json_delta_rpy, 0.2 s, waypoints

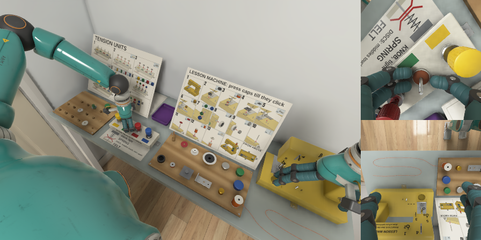R 355 -467 245, 0 0 -100, 0 100 0, 126, tips 0 -75 146, 12 74 147, -12 74 147. L 440 178 25, -1 0 -100, 74 67 0, 25, tips 0 22 130, 12 -20 130, -12 -21 131. Base. Camera 78 -225 656, 61 25 -75, 44 -90 6

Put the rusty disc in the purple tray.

{"left": {"grip": 0.15, "thumb": {"thumb_x": 0.0, "thumb_y": -2.0, "thumb_z": 0.0}, "index": {"index_x": 0.0, "index_y": 5.0, "index_z": 0.0}, "middle": {"middle_x": 0.0, "middle_y": 5.0, "middle_z": 0.0}}}
